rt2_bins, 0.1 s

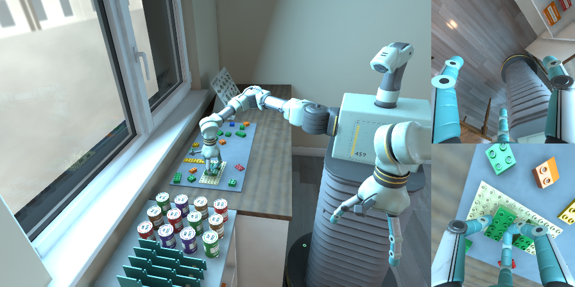R 121 -669 43, 7 1 -100, -98 -20 -7, 22, tips 0 -29 146, 6 13 140, -6 13 140. L 511 -15 319, 0 0 -100, 0 -100 0, 142, tips 0 82 147, 71 -41 147, -71 -41 147. Base. Camera 1050 -119 841, -75 -42 -51, -45 89 -7

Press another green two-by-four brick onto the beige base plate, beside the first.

0 128 128 126 127 128 128 242 128 128 128 128 128 128 128 128 128 128 128 128 128 128 128 0 128 128 128 128 128 128 128 128 128 128 128 128
